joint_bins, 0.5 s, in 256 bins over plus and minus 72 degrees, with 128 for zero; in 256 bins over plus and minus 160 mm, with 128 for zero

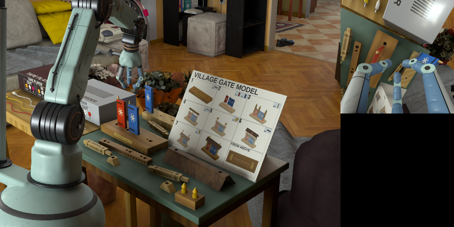R joints -17 22 86 6 56 29, 513 191 196, 7 17 -98, 96 -28 2, 28, tips 0 -23 147, 18 11 146, -19 11 146. Torso joints 210. Base. Camera -877 -978 812, 76 53 -38, 57 -82 -1

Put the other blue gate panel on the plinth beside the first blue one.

140 151 92 158 130 116 50 128 128 128 128 128 128 128 128 128 128 128 128 128
